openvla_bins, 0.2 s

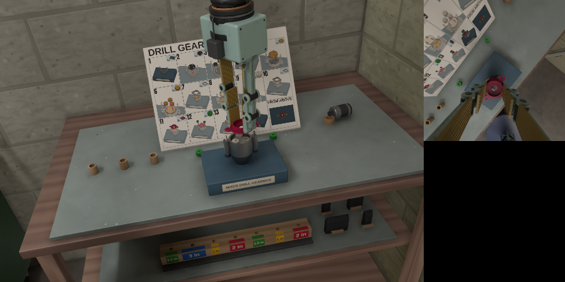R 69 -56 879, 12 82 56, 62 38 -69, 43. Camera 637, -11 -82 -56

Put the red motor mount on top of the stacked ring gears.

125 133 132 129 128 128 52
